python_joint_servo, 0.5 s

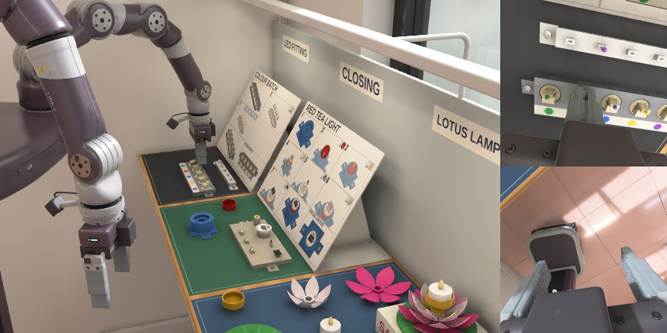R joints 16 16 44 101 0 18 -16, 367 -278 161, 1 -1 -100, 0 -100 1, 94. L joints 53 60 26 65 0 30 -29, 339 556 43, 0 -1 -100, 41 -91 1, 4. Torso joints 805. Base. Camera 705 -1041 700, -12 91 -39, 99 13 -2
right.servo_j([0.286, 0.277, 0.774, 1.769, -0.005, 0.312, -0.283])
right.gripper.move(0.094)
left.servo_j([0.923, 1.040, 0.456, 1.131, 0.005, 0.521, -0.510])
left.gripper.move(0.004)
torso.move(0.805)
base.move(0.000, 0.000, 0.000)

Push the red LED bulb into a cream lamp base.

right.servo_j([0.286, 0.278, 0.774, 1.768, -0.005, 0.312, -0.282])
left.servo_j([0.924, 1.051, 0.455, 1.124, 0.005, 0.519, -0.512])
left.gripper.move(0.000)
